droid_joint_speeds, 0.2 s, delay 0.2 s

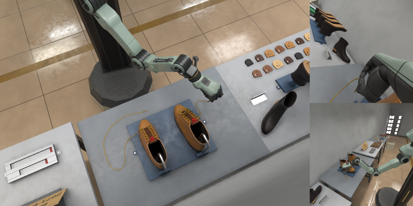R joints -37 44 91 5 -80 -7, 669 489 148, 26 19 -95, 67 68 32, 0, tips 23 48 129, 25 63 131, 8 54 76, -13 52 68. Torso joints 460. Camera 1082 100 1236, -38 8 -92, 23 97 -2

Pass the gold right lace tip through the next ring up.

[-0.01, 0.03, -0.38, 0.31, 0.25, -0.26, 1.00, 0.000, 0.000, 0.000, 0.000, 0.000, 0.000, 0.000, 0.000, 0.000, 0.000, 0.000, 0.000, 0.000]
